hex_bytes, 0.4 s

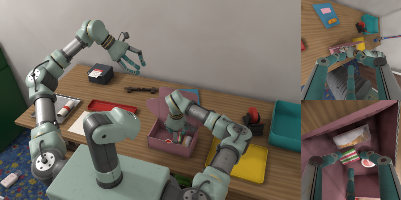R 71 972 912, 2 99 16, -94 7 -33, 51, tips 0 -33 146, 29 17 146, -29 17 147. L -84 651 1007, 69 72 -7, 72 -69 6, 30, tips 0 23 147, 20 -12 147, -20 -11 146. Base. Camera 1017, -3 64 77, 100 5 0

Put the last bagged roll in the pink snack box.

9037075457E988BA30A33800800800800800800800800800800800800800800800CA0800800800800800800800800800800800800
